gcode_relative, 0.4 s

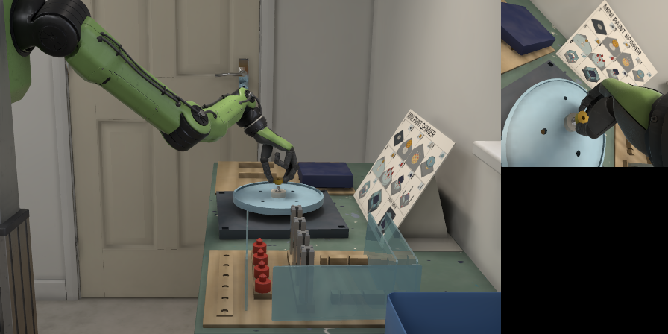R 466 -589 112, -17 -3 -99, 16 -99 0, 22, tips 15 27 124, 24 64 125, 6 64 125, -10 43 56. Base. Camera -1298 -685 627, 96 9 -27, 10 -99 1

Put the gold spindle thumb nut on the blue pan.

G91 G1 X-0.1 Y-0.2 Z-13.7 A0.0 B0.2 C1.9 S6.7
